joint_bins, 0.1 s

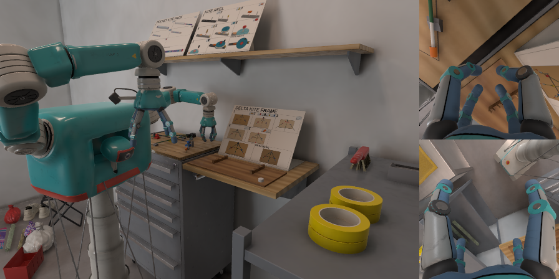R joints 116 56 -77 99 122 -98 -19, 393 -143 270, 0 0 -100, 0 100 0, 126, tips 0 -73 123, 72 0 123, 0 72 123, -72 0 123. L joints 107 130 -107 128 -84 94 97, 223 540 101, -8 11 -99, 17 98 10, 34, tips 0 24 123, 24 0 123, 0 -24 123, -23 0 123. Torso joints 483. Base. Camera 843 -703 431, -43 87 -24, 90 44 0

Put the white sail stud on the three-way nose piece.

128 128 128 128 128 128 128 255 128 128 128 128 128 128 128 128 128 128 128 128 127 116 128 121 132 122 142 69 128 128 128 128 128 128 128 128 128 128 128 128 128 128 128 128
